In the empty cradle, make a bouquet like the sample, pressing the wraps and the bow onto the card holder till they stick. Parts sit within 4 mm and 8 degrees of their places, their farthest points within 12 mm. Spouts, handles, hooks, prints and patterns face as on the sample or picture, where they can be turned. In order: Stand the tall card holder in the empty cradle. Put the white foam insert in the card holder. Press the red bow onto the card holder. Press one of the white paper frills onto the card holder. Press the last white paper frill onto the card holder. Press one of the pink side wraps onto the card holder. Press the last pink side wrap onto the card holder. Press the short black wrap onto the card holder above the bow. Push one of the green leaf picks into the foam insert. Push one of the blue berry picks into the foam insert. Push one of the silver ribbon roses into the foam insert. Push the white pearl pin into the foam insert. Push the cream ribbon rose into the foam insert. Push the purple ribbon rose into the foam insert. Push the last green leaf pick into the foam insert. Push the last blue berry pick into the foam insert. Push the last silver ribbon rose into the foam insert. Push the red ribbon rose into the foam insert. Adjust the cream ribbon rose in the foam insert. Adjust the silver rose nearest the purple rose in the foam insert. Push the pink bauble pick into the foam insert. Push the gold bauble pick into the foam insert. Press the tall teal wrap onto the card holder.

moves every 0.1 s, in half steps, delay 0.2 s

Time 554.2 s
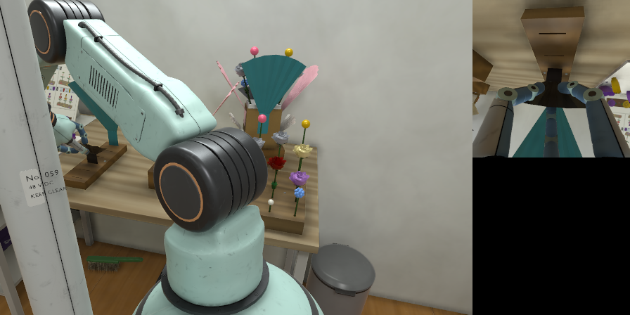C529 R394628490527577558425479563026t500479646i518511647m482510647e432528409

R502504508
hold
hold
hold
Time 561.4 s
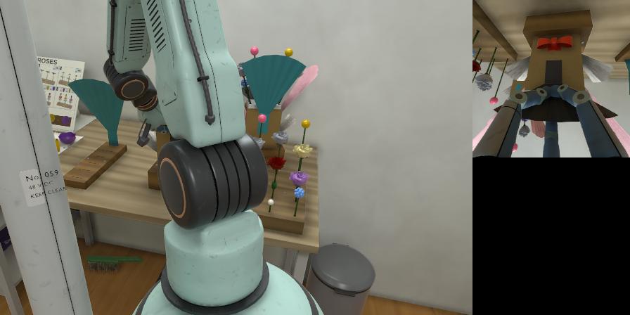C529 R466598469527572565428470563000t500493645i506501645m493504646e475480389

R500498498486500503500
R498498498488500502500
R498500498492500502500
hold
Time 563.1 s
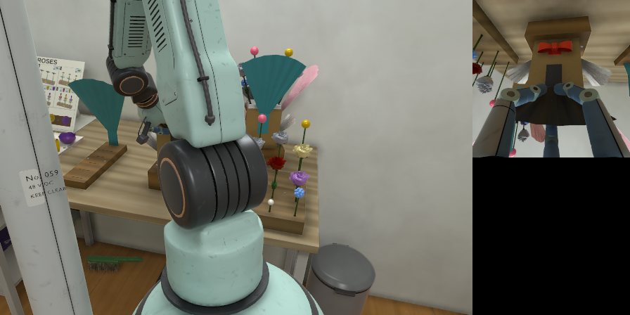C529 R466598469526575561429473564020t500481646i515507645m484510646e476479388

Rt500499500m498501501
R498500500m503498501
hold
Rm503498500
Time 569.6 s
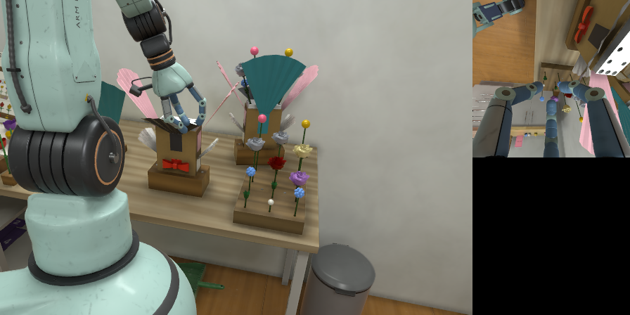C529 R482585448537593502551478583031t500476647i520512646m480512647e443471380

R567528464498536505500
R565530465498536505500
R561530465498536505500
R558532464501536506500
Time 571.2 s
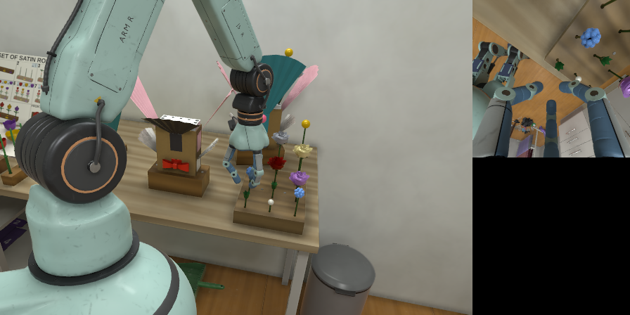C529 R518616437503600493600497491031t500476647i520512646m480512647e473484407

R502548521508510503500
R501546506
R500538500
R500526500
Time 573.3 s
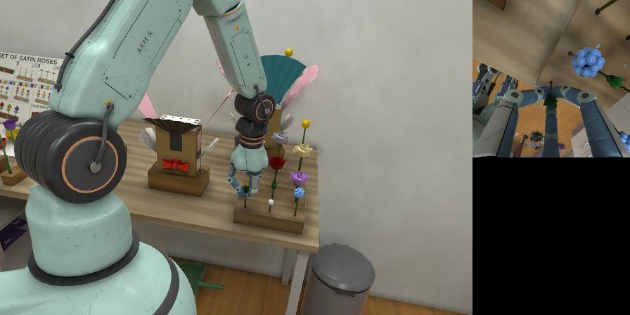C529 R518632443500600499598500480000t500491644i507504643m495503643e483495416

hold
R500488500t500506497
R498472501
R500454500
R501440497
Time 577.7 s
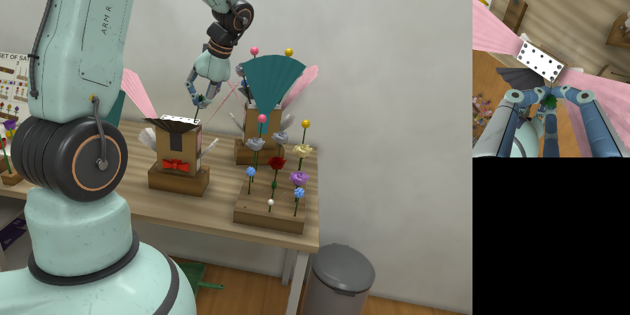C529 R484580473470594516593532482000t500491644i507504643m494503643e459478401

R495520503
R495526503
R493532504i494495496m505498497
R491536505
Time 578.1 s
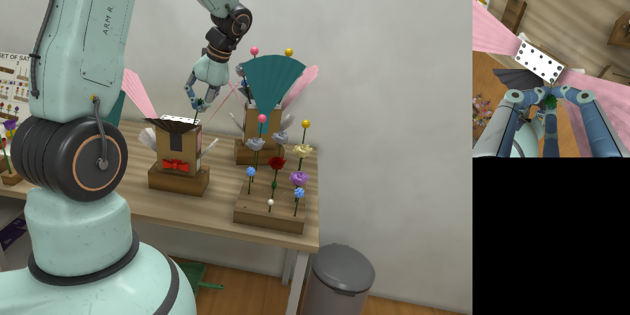C529 R484584473470594516593532482000t500491644i507504643m494503643e460479403

R491532505
R493524504
R495516503
hold
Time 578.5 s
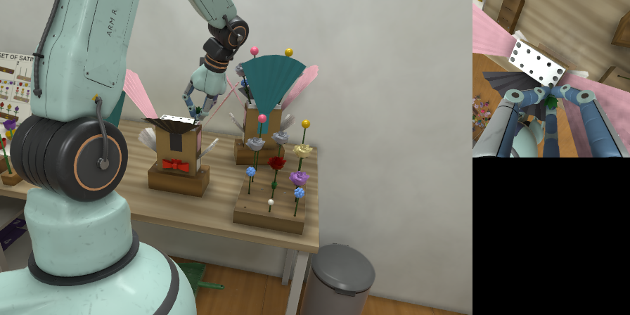C529 R482590474470594516593532482000t500491644i507504643m494503643e461481405

R498506501
hold
hold
R500502500
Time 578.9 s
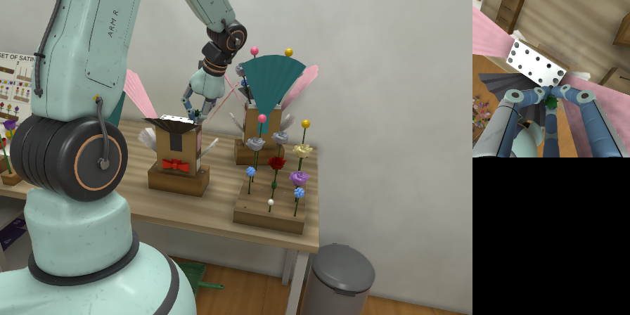C529 R482592474470594516593532482000t500491644i507504643m494503643e461481406

hold
hold
R498504501
R498506501
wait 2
Rt500506497m504497498
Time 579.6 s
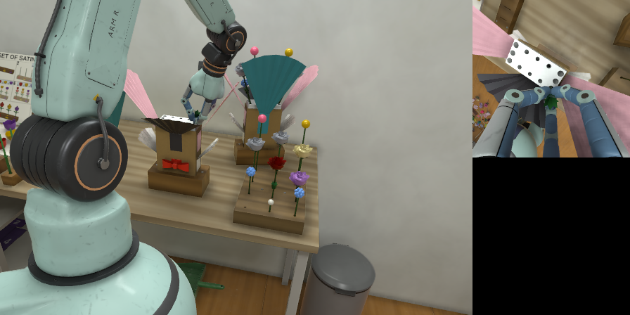C529 R481593475470594516593532482000t500491644i507504643m494503643e461481407

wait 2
Rt500503499i497497498m502498499
Rt500499500i499500500m501500500
Rt500498500i502501500m498501500
Rt500496500i504502500m497502500
Rt500491501i508505501m491506501
Rt500491502i509505502m490506502
Rt500493502i508504503m491505503
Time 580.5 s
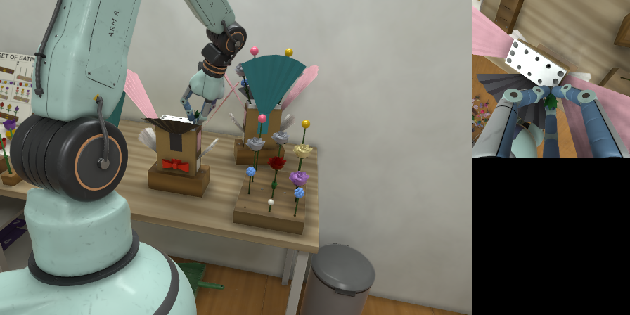C529 R481593475470594516593532482004t500488644i509505643m492504644e461481407

Rt500496501i505503502
Rm497502501
hold
hold
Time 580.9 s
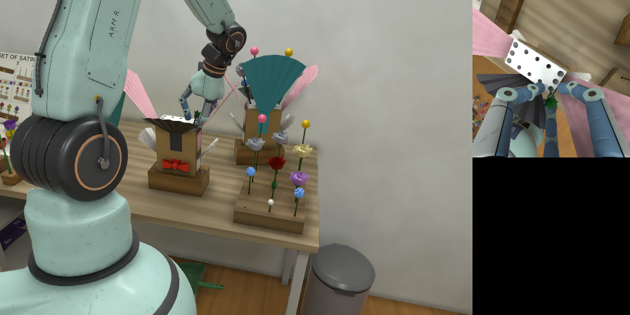C529 R481593475470594516593532482023t500480646i517510646m483510646e461481407

hold
R504488498t500496500i504502500m496502500
R509472495
R518446491
R528424488
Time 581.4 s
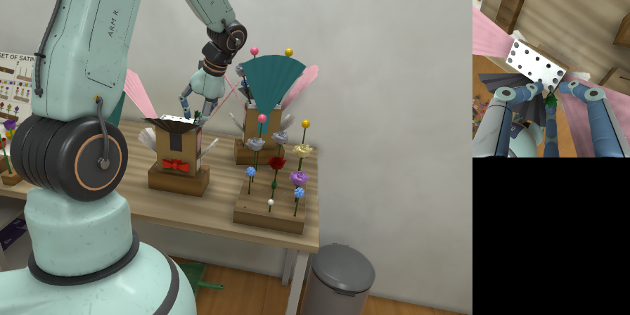C529 R482591474470594516593532482031t500476646i520512646m480512646e461481406

R536408486
R541404484500500500500
R548408476499500498500
R554418466497502495500
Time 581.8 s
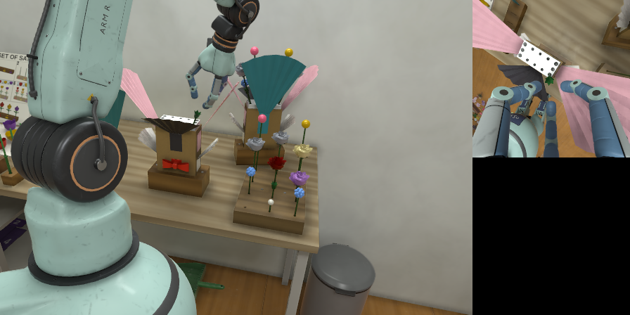C529 R487577472471594516593532482035t500474646i522513646m477513646e460478400

R555442454494506492500
R556466447490508489500
R555498445489510488500
R556528447488510486500
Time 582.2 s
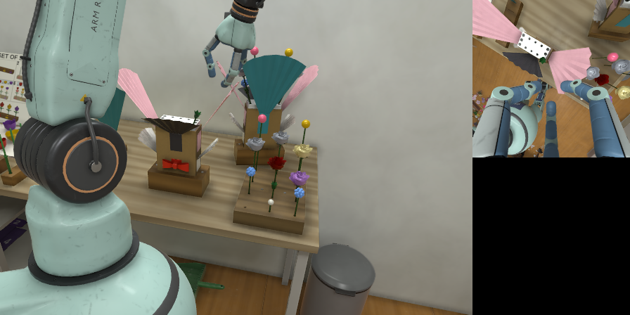C529 R500558463475596515594527478036t500474646i523513646m477513646e459475393

R555558459487510484500
R552580474487510484500
R544594493488508486500
R536604509489506488500
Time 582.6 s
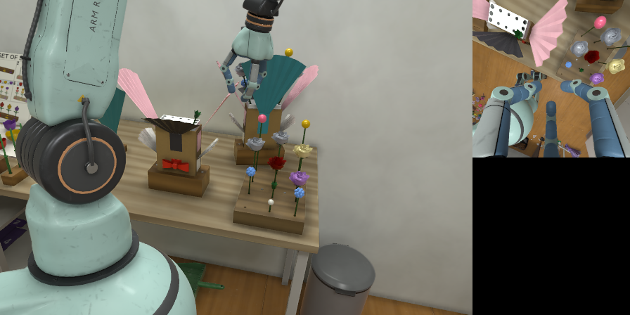C529 R513566452486599508594515469036t500474646i523513646m477513646e460475392

R528606520493506490500
R519606524495504491500
R511608526497502490500
R506604526498502492500
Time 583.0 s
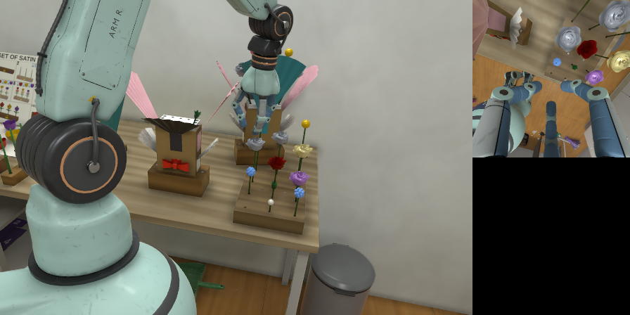C529 R520586454494600502593507464036t500474646i523513646m477513646e468480401

R502598521499502494500
R501584515
R499572507
R499558503
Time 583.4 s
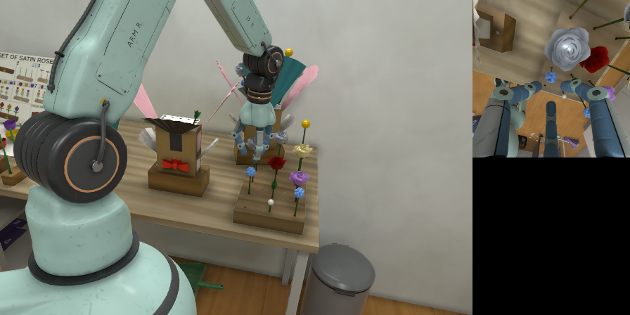C529 R522611459499600499593500463036t500474646i523513646m477513646e476489413

R498542501
R499528498
R499514498
hold
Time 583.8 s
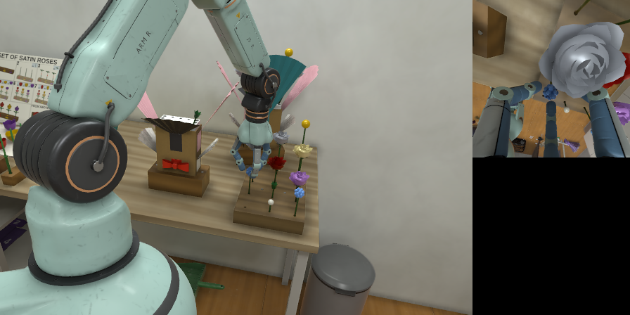C529 R522622460499600499593500463036t500474646i523513646m477513646e480495419

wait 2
Rt500504500i496498500m504498500
hold
Rt500504500m504498500
Rt500504500i496498500m504498500
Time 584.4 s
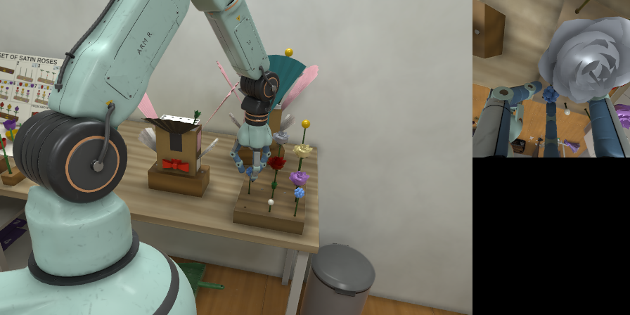C529 R522623460500600500593500463034t500475646i522513646m478513646e481496419

Rt500504500i496498500m504498500
Rt500504500i496498500m504498500
Rt500502499i496497498m504497498
Rt500506497i491494495m509494495
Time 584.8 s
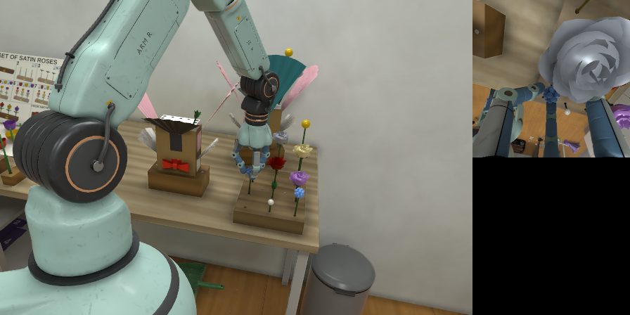C529 R522623460500600500593500463025t500479646i518511646m482511647e481496419

Rt500509495i487492492m514492492
Rt500510495i488493493m513493493
Ri488494494
Rt500509496
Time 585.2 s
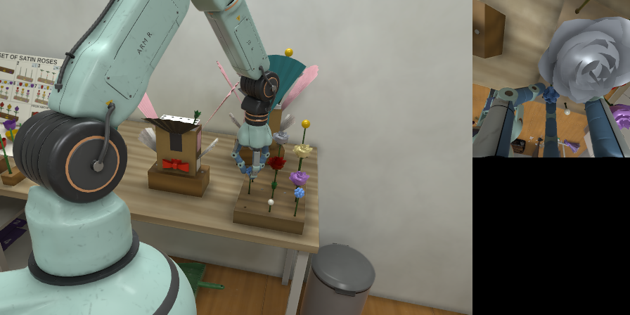C529 R522623460500600500593500463022t500481646i517509646m484509646e481496419

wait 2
R500486500
R500472500
R500454500
R501436502498500501500
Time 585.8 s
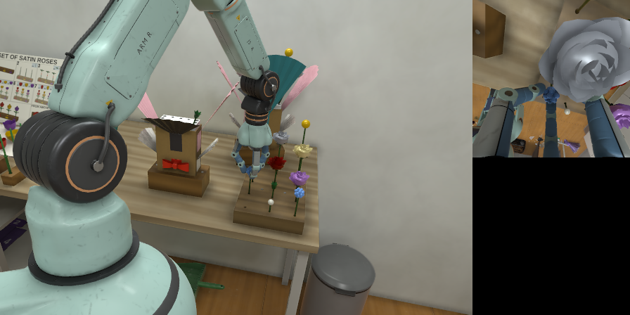C529 R522623460499600500593500463022t500481646i517510646m484509646e480495419

R505416502498502505500
R509404500500504509500
R510396497501506511500
R506394499502506513500
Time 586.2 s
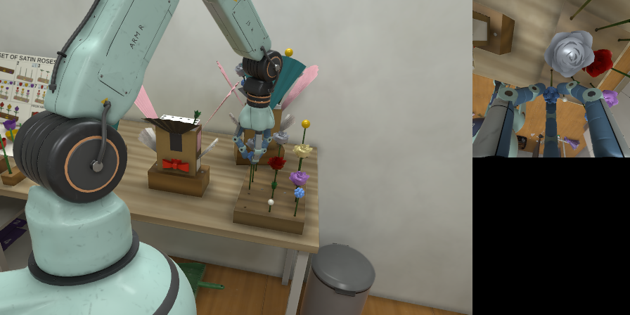C529 R522609460498600499593501462022t500481646i517510646m484509646e476490413

R504392498502504513500
R500392496501502515500
R496394496501500515500
R491396496503500514500
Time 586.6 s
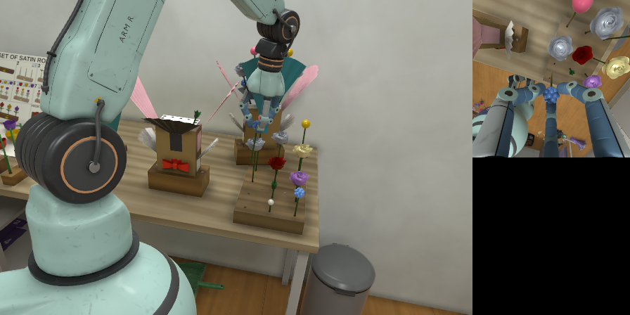C529 R523585459490599501591510459022t500481646i517510646m484509646e473484406

R489396496505500513500
R486396498505498513500
R481396503503498514500
R479400508502496513500
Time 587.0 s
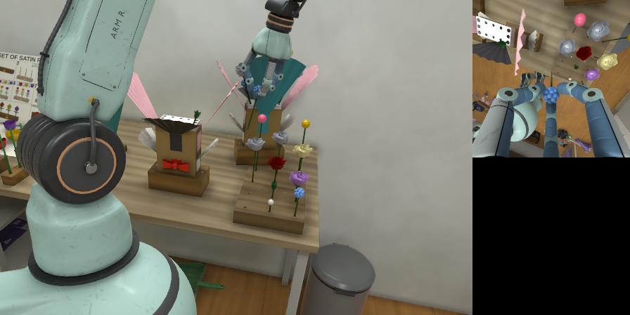C529 R522565459481598503589519459022t500481646i517510646m484509646e471480400

R479418520503496510500
R478440531502496508500
R475468544501496506500
R472496555503498505500
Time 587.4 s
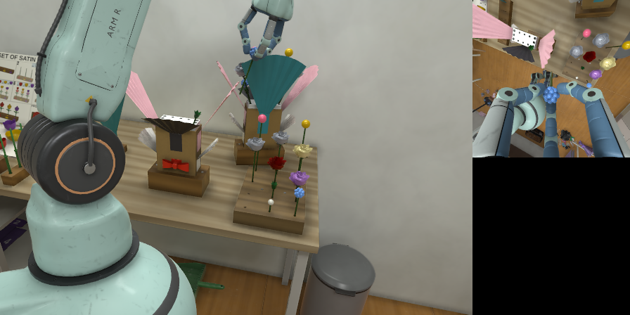C529 R517540460472596505588528462022t500481646i516510646m484509646e470480399

R459526561
R449550559501500502500
R439566547
R436576533
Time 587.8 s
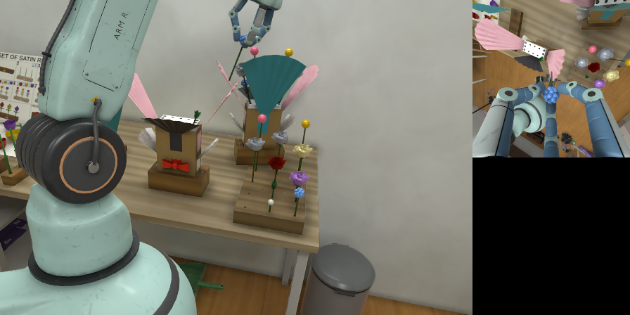C529 R510539472468595506588532464022t500481646i516510646m484509646e471482404

R434580516
R438578502
R453564495
R466550495500500500500i489493495
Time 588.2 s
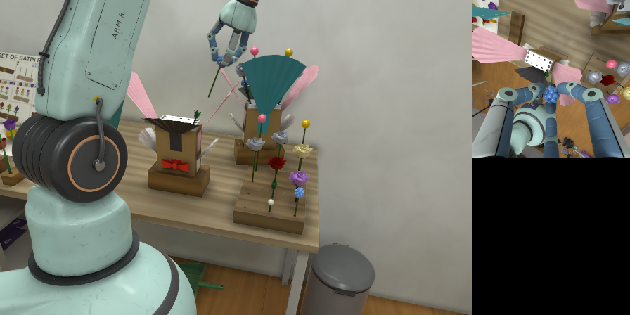C529 R496555479468595506588532464022t500481646i516510646m484509646e466482406

R478536496
R486524498
R493514499
R497508499
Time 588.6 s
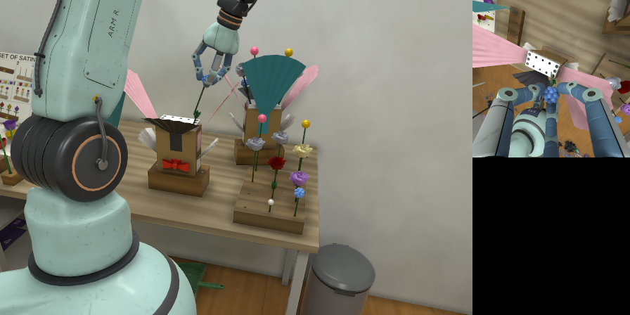C529 R488566478468595506588532464022t500481646i517509646m484509646e462481405

hold
hold
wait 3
R513500498502500499500
R522502495
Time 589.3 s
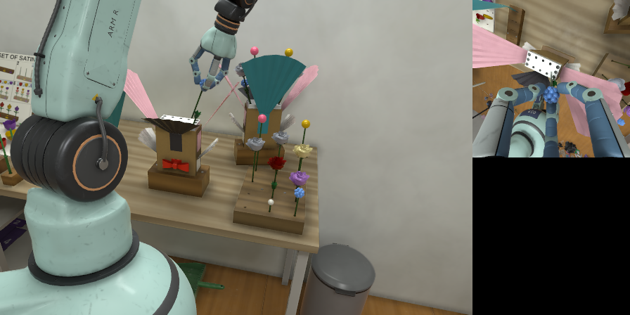C529 R487568478468595506587532464022t500481646i517509646m484509646e462481406

R518506495
R504508500
R496508502
R496510500
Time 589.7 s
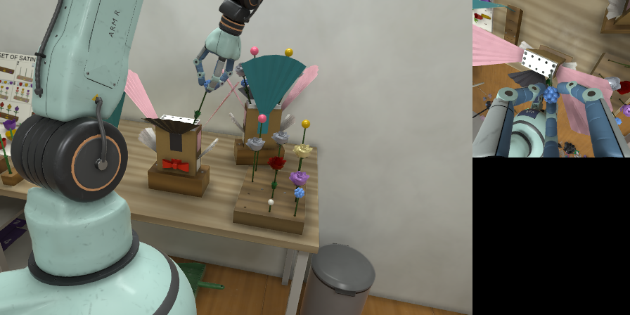C529 R490569477468595507588532464022t500481646i517509646m484509646e463481406

R496512500
R496514500
R494520501
R490526503i488494494m511493494
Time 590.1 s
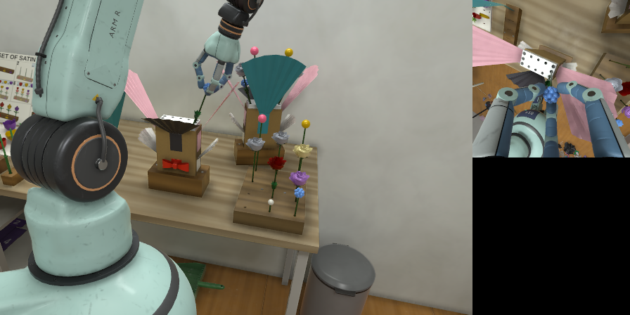C529 R489571478468595507588532464022t500481646i517509646m484509646e463481406

R488530504t500507498i490495495m509495496
R489530501t500503500i495498498m504498499
R491528500m504498499
R494520501t500504499i497498499
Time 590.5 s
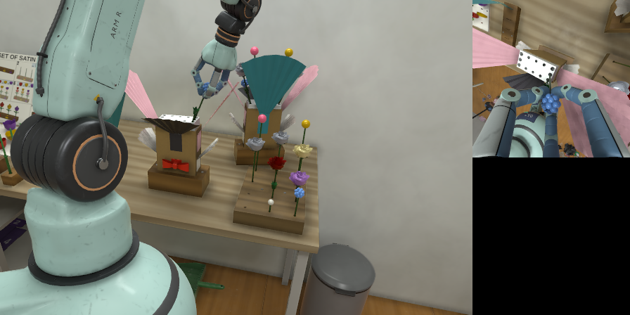C529 R488576478468595506588532464002t500489642i508504642m493504641e463482408

R496514502i499498501m502498500
R496510502t500502500i502499502m498500502
Rt500500501i504499502m496501503
Rt500498501i504499501m495502502
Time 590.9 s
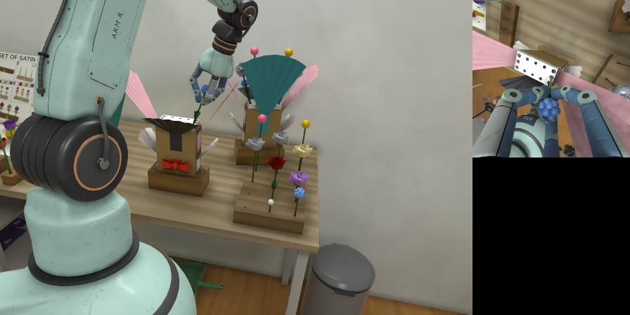C529 R486581478468595506588532464000t500489644i506505642m495503641e463483409

Rt500499501i502500501m497502502
Rt500499501i501502501
Rt500497501i502503501m497502501
Rt500495501i505504502m495503502
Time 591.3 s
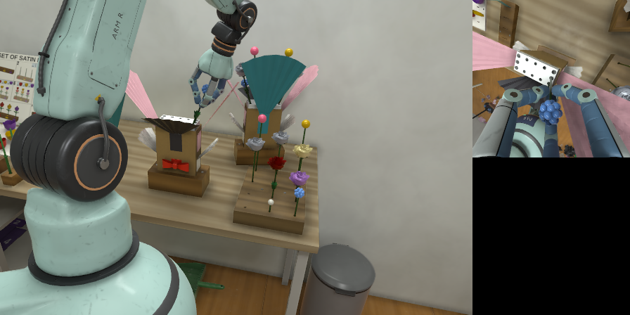C529 R486582478468595506588532464006t500488645i510505644m491505644e463483409

Rt500492501i508505502m491505502
Rt500489501i510506502m489506502
Rm492505501
Ri505503500m495503500
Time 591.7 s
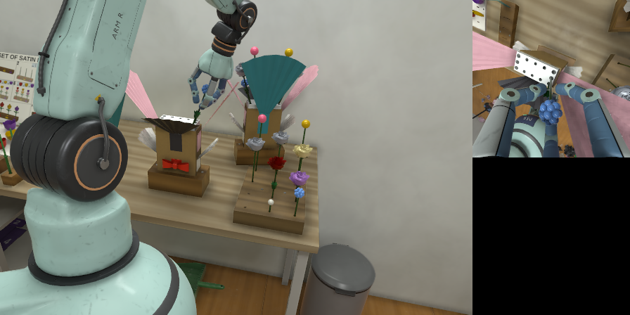C529 R486582478468595506588532464020t500481646i516509646m485509646e463483409

hold
hold
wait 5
R502496499
R504492498
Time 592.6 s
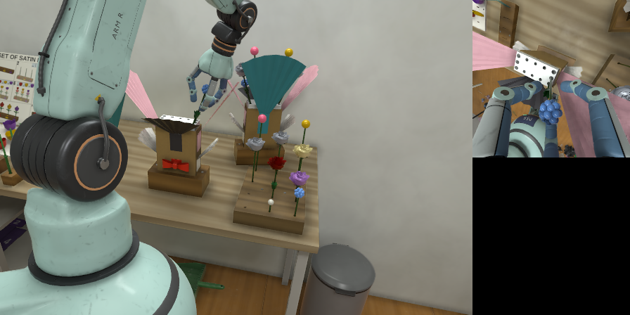C529 R486582478468595506588532464035t500474647i522513647m478513647e463483409

R504488498
R505484497
R506482499503500501500
R506480499
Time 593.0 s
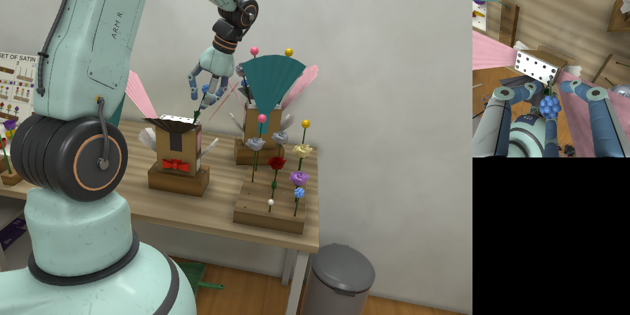C529 R486579478468595507588532464035t500474647i522513647m478513647e463483408

R506478499
R508476498
R510472497
R510472497
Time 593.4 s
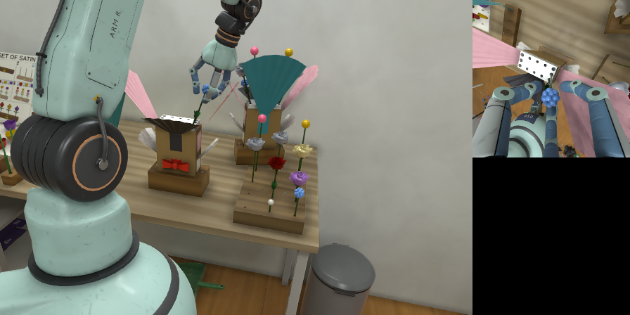C529 R488576478468594508587533464035t500474647i522513647m478513647e463482407

R508478498
R506484499
R503492501
hold
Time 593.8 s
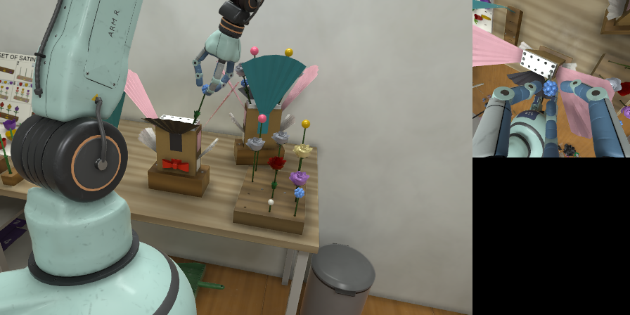C529 R490570477468594508587533464035t500474647i522513647m478513647e463481405

R500500500
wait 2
Rt500506500i495497500m505497500
Rt500502499i498499499m502499499
Rt500506498i494496497m507496497
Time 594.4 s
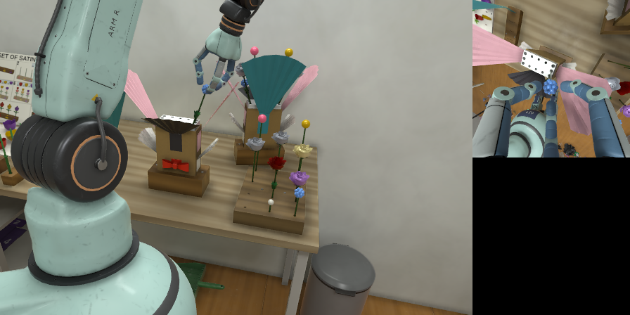C529 R490569477468594508587533464034t500475647i522513647m478512647e463481405

Rt500505500i496498500m504498500
Rt500503501i498499501m502499501
Rt500503501i499499502m501499502
Rt500503500i497498500m503498500
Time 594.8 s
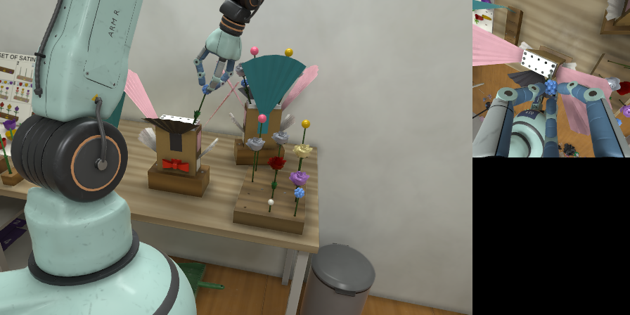C529 R490569477468594508587533464021t500481646i517510646m484509646e463481405

Rt500501499i499499499m501499499
Rt500504498i495497497m505497497
Ri495496497
Rt500504499i495497498m504498498
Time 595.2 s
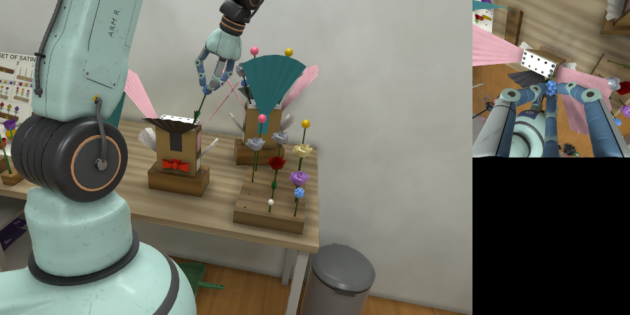C529 R490569477468594508587533464018t500483646i516510646m486508646e463481405

Rt500503499m504498499
Rt500503499
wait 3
Rm504498498
R498504501
R496508502
R496510502
R496514500
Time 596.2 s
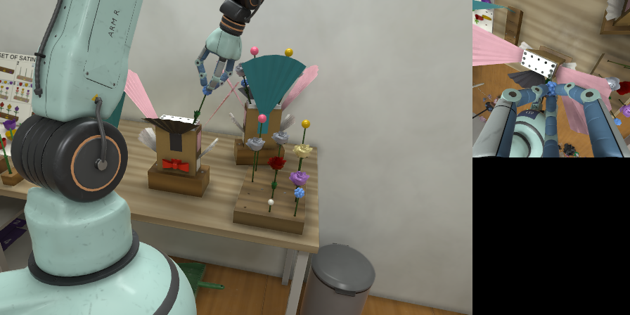C529 R490569477468594508587533464013t500486645i513508645m488507645e463481405

R494518501
R492520502
R492520502
R494520501
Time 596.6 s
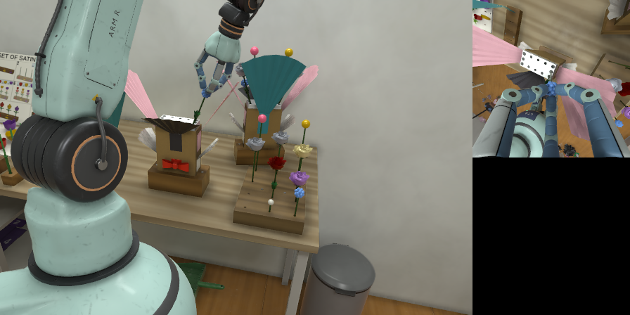C529 R489571477468594508587533464013t500486645i513508645m488507645e463481406

R494516501
R496512500
R498508501
R498506501
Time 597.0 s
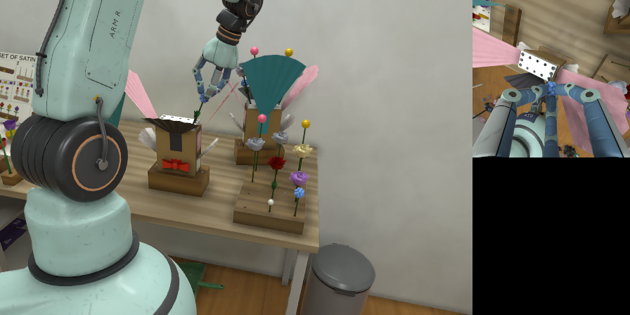C529 R488574478468594508587533464012t500486645i513508645m488507645e463482407

hold
hold
hold
R498504501
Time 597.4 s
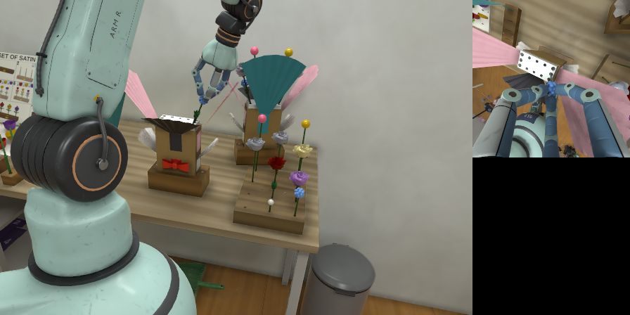C529 R488575478468594508588533464012t500486645i513508645m488507645e463482407

R496508502
R496510500
R496510500
R498508501
R498506501m504498497
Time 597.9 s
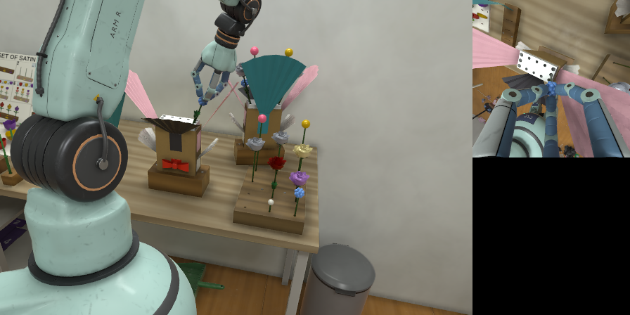C529 R487576478468594508588533464012t500486645i513508645m488507645e463482407

Ri497499499
hold
Ri496498498m503499499
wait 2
R498504501
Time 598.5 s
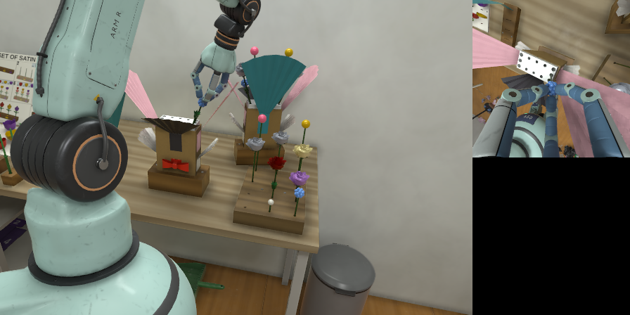C529 R487577478468594508588533464012t500486645i513508645m489506644e463482407

R498506501
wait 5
R500492500t500500499i498499500m500499500
R506478499t500490501i507504501m492505502
R516460501500496500500t500480502i517510502m482510503
